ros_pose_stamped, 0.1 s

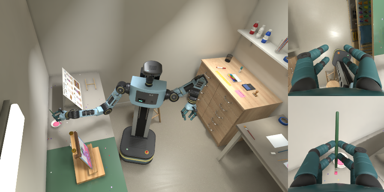R 327 -776 177, -8 -90 -42, -100 8 2, 1, tips 19 -7 131, 19 10 131, -19 9 130, -19 -8 130. L 340 336 455, 31 -1 -95, 26 -96 9, 36, tips 19 26 131, 19 -26 131, -19 -26 131, -19 26 131. Base. Camera 1331 -37 1589, -71 1 -70, -11 99 12
right_pose: {position: {x: 0.3267, y: -0.7764, z: 0.1770}, orientation: {x: 0.576, y: -0.616, z: 0.356, w: 0.402}}
right_gripper: {position: 0.0006}
right_thumb: {thumb_x: 0.0189, thumb_y: -0.0068, thumb_z: 0.1310}
right_index: {index_x: 0.0186, index_y: 0.0100, index_z: 0.1306}
right_middle: {middle_x: -0.0186, middle_y: 0.0094, middle_z: 0.1303}
right_ring: {ring_x: -0.0186, ring_y: -0.0080, ring_z: 0.1301}
left_pose: {position: {x: 0.3399, y: 0.3361, z: 0.4552}, orientation: {x: 0.979, y: 0.134, z: 0.155, w: 0.024}}
left_gripper: {position: 0.0356}
left_thumb: {thumb_x: 0.0187, thumb_y: 0.0261, thumb_z: 0.1308}
left_index: {index_x: 0.0186, index_y: -0.0257, index_z: 0.1305}
left_middle: {middle_x: -0.0186, middle_y: -0.0257, middle_z: 0.1315}
left_ring: {ring_x: -0.0186, ring_y: 0.0256, ring_z: 0.1313}
base: {forward: 0.0000, left: 0.0000, turn_left: 0.000}

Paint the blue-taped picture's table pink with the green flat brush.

right_pose: {position: {x: 0.3004, y: -0.8339, z: 0.1626}, orientation: {x: 0.576, y: -0.616, z: 0.359, w: 0.400}}
right_gripper: {position: 0.0000}
right_thumb: {thumb_x: 0.0188, thumb_y: 0.0184, thumb_z: 0.1159}
right_index: {index_x: 0.0176, index_y: -0.0281, index_z: 0.1016}
right_middle: {middle_x: -0.0196, middle_y: -0.0286, middle_z: 0.1013}
right_ring: {ring_x: -0.0196, ring_y: 0.0289, ring_z: 0.1002}
left_pose: {position: {x: 0.3400, y: 0.3359, z: 0.4552}, orientation: {x: 0.979, y: 0.134, z: 0.154, w: 0.023}}
left_gripper: {position: 0.0363}
left_thumb: {thumb_x: 0.0187, thumb_y: 0.0263, thumb_z: 0.1307}
left_index: {index_x: 0.0186, index_y: -0.0268, index_z: 0.1305}
left_middle: {middle_x: -0.0186, middle_y: -0.0256, middle_z: 0.1315}
